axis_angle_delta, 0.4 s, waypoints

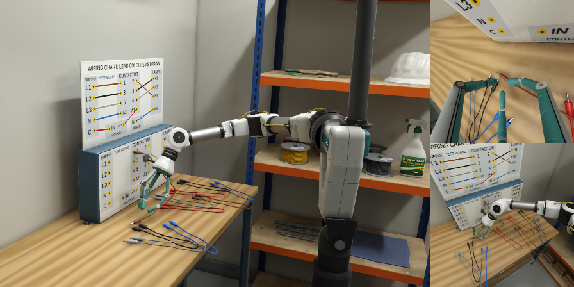R 667 -198 906, 32 47 -82, -46 -68 -57, 27, tips 0 -20 200, 17 10 200, -17 10 200. Base. Camera 269 1229 1525, 10 -97 -24, -99 -11 5

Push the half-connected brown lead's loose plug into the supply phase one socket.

position: 1.5 1.2 -1.9; rotation: 0.01 0.05 1.00 0.5; gripper: 2.7; thumb: 0.0 0.0 0.0; index: 0.0 0.0 0.0; middle: 0.0 0.0 0.0
base: 0.0 0.0 0.0
